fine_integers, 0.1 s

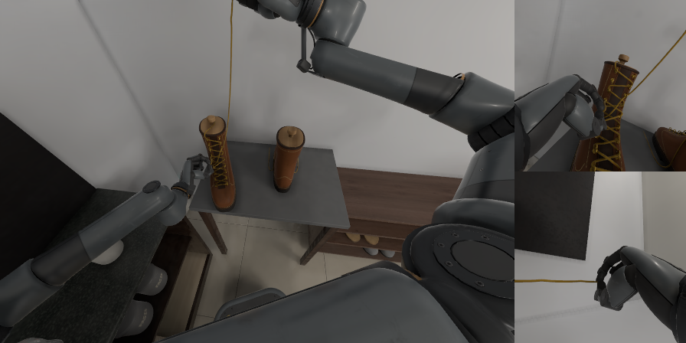R 582 -94 605, 72 70 1, -59 60 53, 0, tips 17 40 108, 24 50 109, 6 45 65, -13 42 58. L 597 33 152, 46 -78 -42, -88 -33 -34, 0, tips 17 -38 108, 24 -51 110, 6 -45 65, -13 -42 58. Base. Camera 125 -21 630, 62 -17 -76, -27 -96 0
58173,-9416,60527,-1725,16524,10348,0,1740,3981,10769,2418,5001,10894,560,4491,6505,-1345,4207,5812,59658,3328,15190,18060,-15592,14472,0,1737,-3829,10773,2424,-5075,10953,560,-4490,6472,-1345,-4207,5815,0,0,0

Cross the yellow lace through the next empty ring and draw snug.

59153,-9254,62776,-2573,16549,9764,0,1829,4395,10571,2424,4574,10636,560,4443,6556,-1336,4238,5865,59644,3344,15197,18050,-15595,14469,0,1820,-4322,10546,2423,-4589,10628,560,-4492,6462,-1324,-4136,5889,-2,1,-1
